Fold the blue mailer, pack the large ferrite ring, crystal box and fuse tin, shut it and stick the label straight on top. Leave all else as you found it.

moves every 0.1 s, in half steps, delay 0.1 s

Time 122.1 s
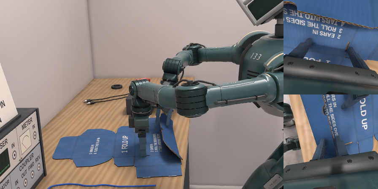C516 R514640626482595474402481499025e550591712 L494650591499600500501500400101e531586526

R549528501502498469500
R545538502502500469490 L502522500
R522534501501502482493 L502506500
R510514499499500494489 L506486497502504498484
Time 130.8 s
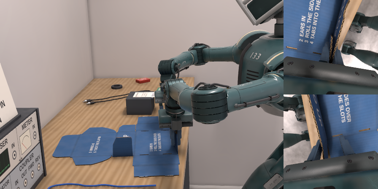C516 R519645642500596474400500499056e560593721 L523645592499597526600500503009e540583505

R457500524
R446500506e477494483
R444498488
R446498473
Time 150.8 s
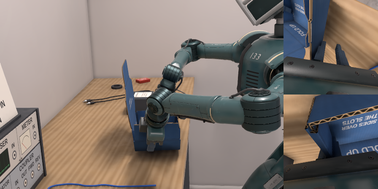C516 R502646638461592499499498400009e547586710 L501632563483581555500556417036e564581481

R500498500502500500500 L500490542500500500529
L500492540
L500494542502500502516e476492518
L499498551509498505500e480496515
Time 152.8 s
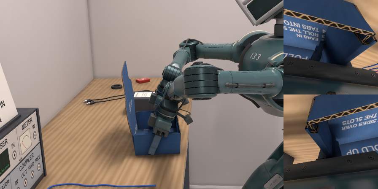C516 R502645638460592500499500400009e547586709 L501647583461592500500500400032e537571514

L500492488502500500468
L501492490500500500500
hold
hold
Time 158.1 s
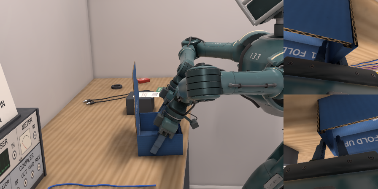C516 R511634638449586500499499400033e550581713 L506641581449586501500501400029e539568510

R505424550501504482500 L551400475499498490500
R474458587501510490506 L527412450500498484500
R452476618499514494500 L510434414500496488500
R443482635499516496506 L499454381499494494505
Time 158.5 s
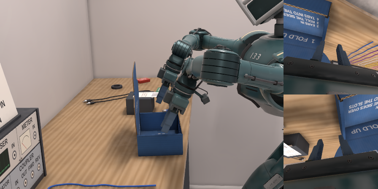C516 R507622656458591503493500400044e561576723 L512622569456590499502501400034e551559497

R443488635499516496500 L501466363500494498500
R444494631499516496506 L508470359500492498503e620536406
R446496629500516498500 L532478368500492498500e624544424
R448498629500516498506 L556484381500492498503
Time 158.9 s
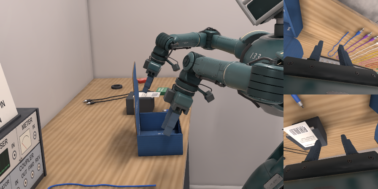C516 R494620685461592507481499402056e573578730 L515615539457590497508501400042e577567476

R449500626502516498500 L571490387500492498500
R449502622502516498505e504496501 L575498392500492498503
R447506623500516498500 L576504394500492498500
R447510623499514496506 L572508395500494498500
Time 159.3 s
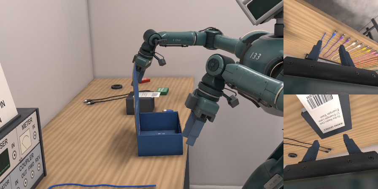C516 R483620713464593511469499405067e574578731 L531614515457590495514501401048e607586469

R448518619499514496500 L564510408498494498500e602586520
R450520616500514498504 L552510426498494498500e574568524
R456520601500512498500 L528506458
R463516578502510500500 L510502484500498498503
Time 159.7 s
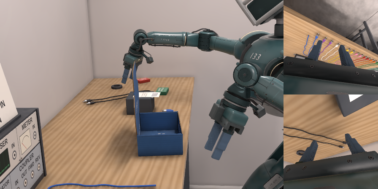C516 R473624738469594513460499408077e565579726 L542615500458590493517500402048e624601473

R478510542502506500500 L502502498500500498500
L500500500
hold
hold
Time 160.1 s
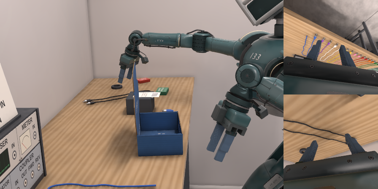C516 R470625744469594514458500409077e561580723 L542615499458591493517500402051e624600473

R498500498
hold
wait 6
L500498500 B500499500
B501495500
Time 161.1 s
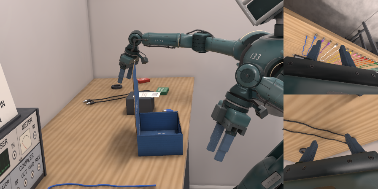C516 R470625744469594514457500409077e561580723 L542615499458591493517500402051e624600473

B502491500
R500502502 B503486500
B505481500
B506477500
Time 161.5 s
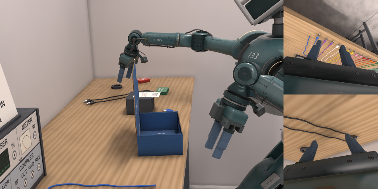C516 R469625749469594514458500409077e560580729 L541615505458591493517500402051e623600479

B506474500
B507471501
L500500500 B508468501
B509466500
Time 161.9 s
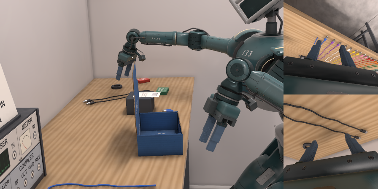C516 R466625762469594514458500409077e557580742 L538615518458591493518500402051e620600492

B509465500
B509464500
B509463500
B509463500
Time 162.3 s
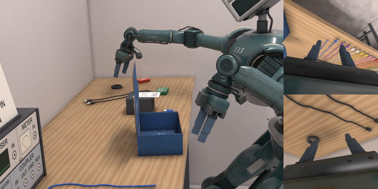C516 R462625778469594514458500409077e553580758 L534615534458591493518500402051e616600508

B509465501
B509467501
B508469500
B507471500
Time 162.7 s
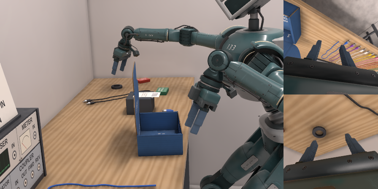C516 R458625793469594514458500409077e549580773 L530615549458591493518500402051e613600523

B506475500
B505479500
B504483500
B503487500
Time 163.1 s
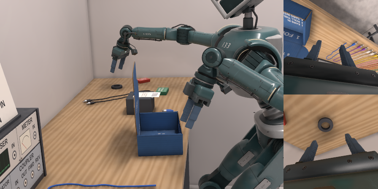C516 R456626803469594514458500409077e547580782 L528615559458591493518500402051e611600533

B502492500
hold
hold
hold
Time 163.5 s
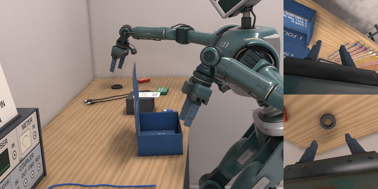C516 R455625805469594514458500409077e546580785 L528615561458591493518500402051e610600535

hold
hold
R499522504
R497542507
R497552508
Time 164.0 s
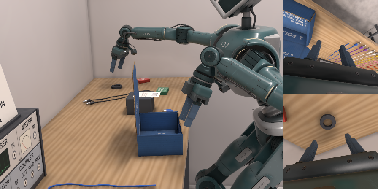C516 R455629805469594514458500409077e546581784 L528615560458591493518500402051e610600535

R497546508
R497528505
hold
hold
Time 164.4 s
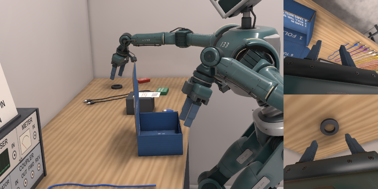C516 R454637806469594514458500409077e545584784 L528615561458591493518500402051e610600535

hold
R500524500
R500550498
R500560498
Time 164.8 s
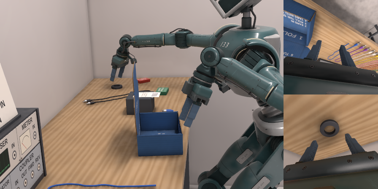C516 R454642806469594514458500409077e545586784 L528615561458591493518500402051e610600535

R500552498500500500460
R500532498500500500460
R500514500500500500460
R500504500500500500460
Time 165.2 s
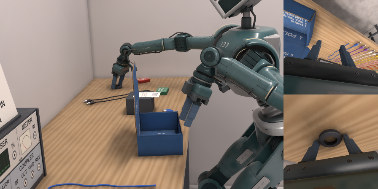C516 R454650806469594514458500409061e545589783 L528615561458591493518500402051e610600535

R500502500500500500460
R500502500500500500490
R500502500500500500490
R500502500500500500490
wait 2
R500498500
R500476500
R500448500
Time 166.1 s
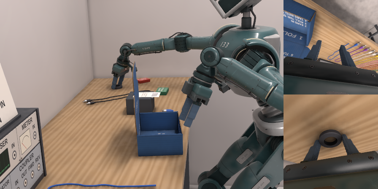C516 R454648806469594514458500409060e545588783 L528615561459591493518500402051e610600535

R500424500
R500414500
R500416500
R500430500
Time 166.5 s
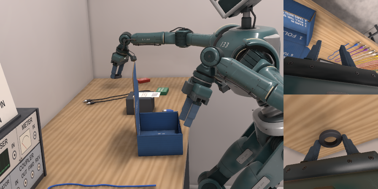C516 R454630806469594514458500409060e545582784 L528615561458591493518500402051e610600535

R500460500
R500486500
hold
hold
B500501500
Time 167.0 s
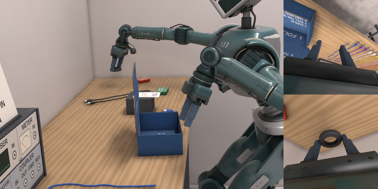C516 R454625806469594514458500409060e545580783 L528615561458591493518500402051e610600535

B499505500
B498509500
B497514500
B496518500
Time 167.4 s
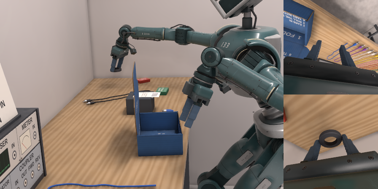C516 R455625803469594514458500409060e546580780 L529615557458591493518500402051e611600531

B495522500
B494526500
B493529500
B493531500
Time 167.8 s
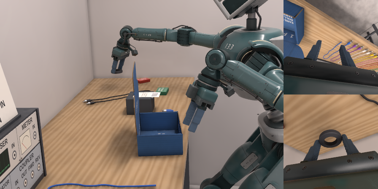C516 R457625791469594514458500409060e548580769 L531615546459591493518500402051e613600520

B492534500
B492535500
B492536501
B492537501
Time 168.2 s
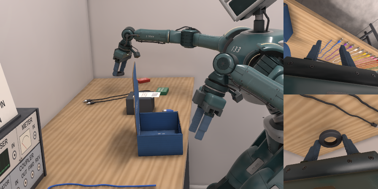C516 R461625776469594514458500409060e551580753 L534615530458591493518500402051e617600504

B491537500
B492535500
B492534500
B493532500
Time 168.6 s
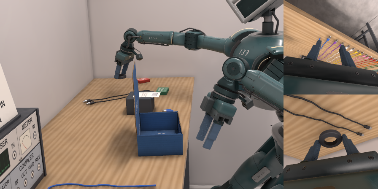C516 R464625760469594514458500409060e555580737 L538615514459591493518500402051e620600488

B493529500
B494526500
B495523500
B496519500
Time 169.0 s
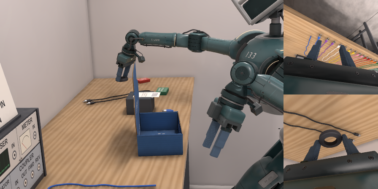C516 R467625748469594514458500409060e557580725 L541615502458591493518500402051e623600477

B497515500
B497510500
B498505500
hold
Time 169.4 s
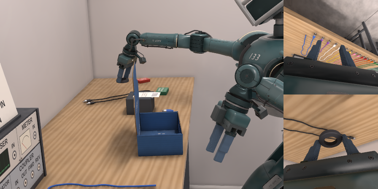C516 R468625743469594514458500409060e559580720 L542615497458591493518500402051e624600472

hold
hold
hold
R514494470500498500500
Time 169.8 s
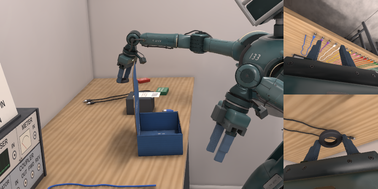C516 R468625743469594514458500409060e559580721 L542615498458591493518500402051e624600472

R529488437500494500500
R542484411500492500500
R549482394500490500500
R554482383500488500500
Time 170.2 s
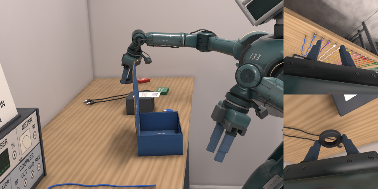C516 R476622725468594513463500407060e568579727 L542615498459591493518500402051e624600472

R559482376498488498500
R559484374498488498500
R557488379500488498500
R557492379500488498500
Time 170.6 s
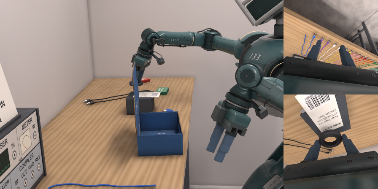C516 R489619698467594510472500404060e572579729 L542615498459591493518500402051e624600472

R557494379500488500500e487486492
R557496377500488500500
R559496376498488498500
R555498377498488498500
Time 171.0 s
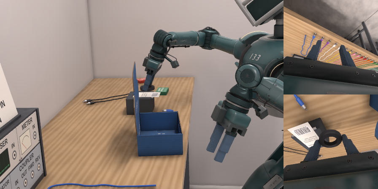C516 R501618672466594507480500402060e567577726 L542615498459591493518500402051e624600472

R547500374500488500500
R528502369500488500500
R507504364500488498500
R492508358500486498500e411484400
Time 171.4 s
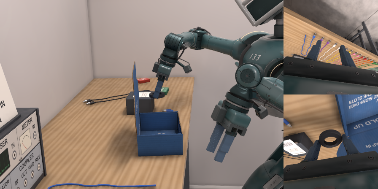C516 R508619643466594504489501401060e550575712 L542615498458591492518500402051e624600472

R483510355498486500500
R478512360498488502500
R475516370500488500500
R476524392500490500500
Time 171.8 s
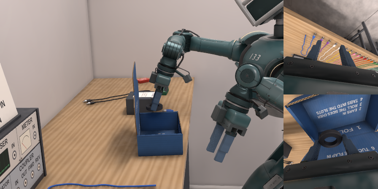C516 R504622612466594501498501400060e535573686 L542615498459591492518500402051e624600472

R478538418
R482564448
R488586473498498500500
R495588493
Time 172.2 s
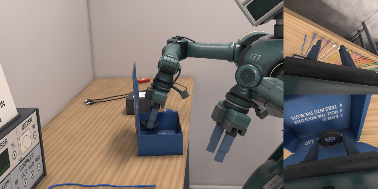C516 R500635599466594500501500400060e531580674 L542615498459591493518500402051e624600472

R498576500
R498554502
R500534500500500500514
R500516500
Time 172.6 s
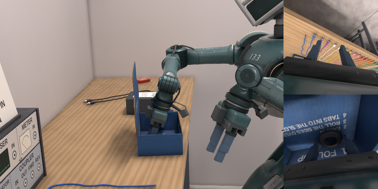C516 R500648599466594500501500400062e530587674 L542615498458591493518500402051e624600472

hold
hold
R500500502
hold
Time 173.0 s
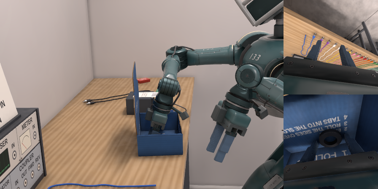C516 R500648599466594500501500400074e530587674 L542615498458591493518500402051e624600472

hold
hold
R500464500
R500428500
R503404506
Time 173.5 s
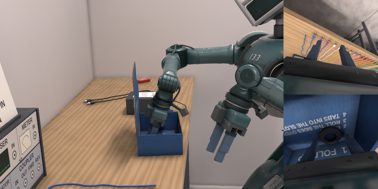C516 R500641599466594500501500400074e530583674 L542615498458591493518500402051e624600472

R509398519500504500500
R512424553500514500500
R512462587500524498500
R510482616499532496500
